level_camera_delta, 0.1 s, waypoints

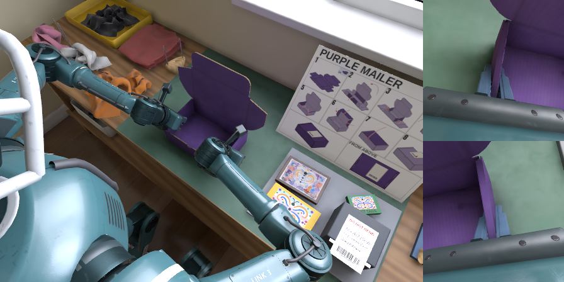R 45 732 399, 34 82 45, 80 0 -60, 9. L -133 724 536, 36 81 47, 79 1 -61, 10. Base. Camera 1480, -3 85 52, 100 4 0

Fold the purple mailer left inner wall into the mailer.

R501515498502500498491 L501518501500499501499 B500500500
